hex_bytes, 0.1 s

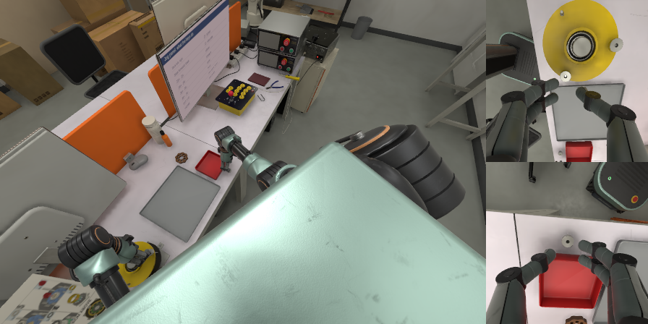R -76 816 446, 0 100 -4, -33 -3 -94, 32, tips 0 -25 146, 12 24 147, -12 24 147. L -360 678 29, 0 100 0, -84 0 54, 24, tips 0 21 145, 12 -19 147, -12 -20 146. Base. Camera 886, 0 87 49, 100 0 0

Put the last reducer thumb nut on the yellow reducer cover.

801800829800800800BF6800800800800800800800800800800800800800800800CFD800800800800800800800800800800800800
